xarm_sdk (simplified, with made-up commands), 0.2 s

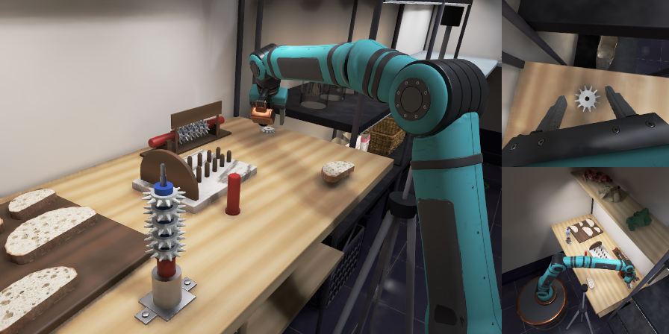R 693 -593 44, 7 -46 -88, -99 -15 0, 72. Base. Camera 287 556 430, 34 -84 -42, -92 -40 6
arm.set_servo_cartesian([693.1, -593.0, 44.1, -179.9, -27.9, -81.4])
arm.set_gripper_position(554)
base.move(0.0, 0.0, 0.0)

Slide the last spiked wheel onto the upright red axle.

arm.set_servo_cartesian([692.9, -592.6, 21.8, -179.9, -27.9, -81.4])
base.move(-0.2, 0.2, 0.0)
